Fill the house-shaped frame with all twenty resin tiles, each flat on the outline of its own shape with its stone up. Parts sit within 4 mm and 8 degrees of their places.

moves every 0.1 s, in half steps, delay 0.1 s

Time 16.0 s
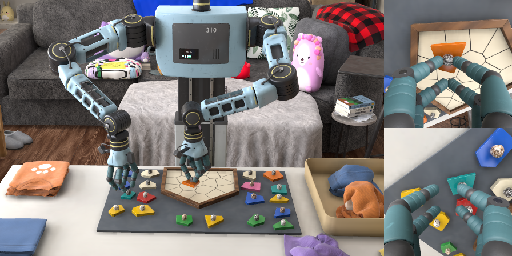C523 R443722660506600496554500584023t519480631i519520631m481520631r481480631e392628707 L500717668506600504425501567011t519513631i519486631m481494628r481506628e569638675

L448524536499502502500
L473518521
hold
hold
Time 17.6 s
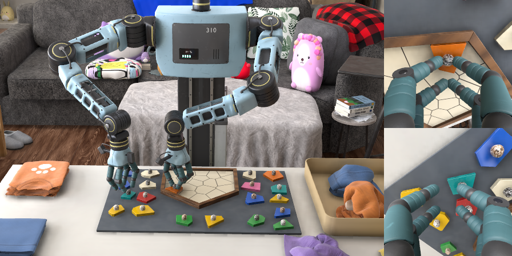C523 R443722660506600496554500584023t519480631i519520631m481520631r481480631e392628707 L488727675506600504428501569011t519513631i519486631m481494628r481506628e556645679

hold
R503488503 L502500501500500500500t500492497i500513494m500506497r500494497
R503478503 Lt500497499i500505498m500502499r500498499
R503478503500498500500 Lt500501500i500499500m500499500r500501500
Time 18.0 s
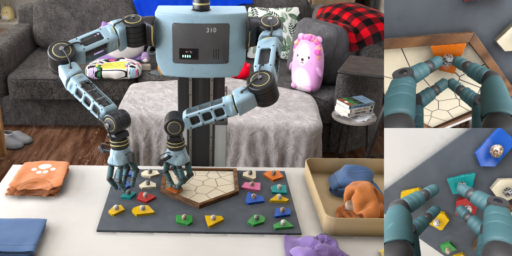C523 R443721660506600496554500584023t519480631i519520631m481520631r481480631e391628707 L488728674506600504428501569011t519513631i519486631m481494628r481506628e556645679

R503486503 Lt500503500i500497500m500497500r500503500
R505494503500496500500 Lt500505500i500495500m500495500r500505500
R507498504500494500500 L501496502t500506500i500495500m500492502r500509502
R508500506500492500500 L501476502t500504500m500491502r500509502
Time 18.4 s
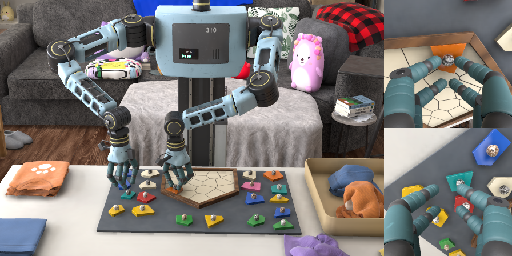C523 R444719660506600496553500585023t519480631i519520631m481520631r481480631e391627707 L488728674506600504428501569019t519517631i519482631m481490628r481510628e556645679

R508500506500492500500 L502456501i500499500m500492502r500508502
R509498508500492500500 L510450497
R510498507501490502500 L521458492m500496501r500503501
R510498507501490502500 L539472478r500502501
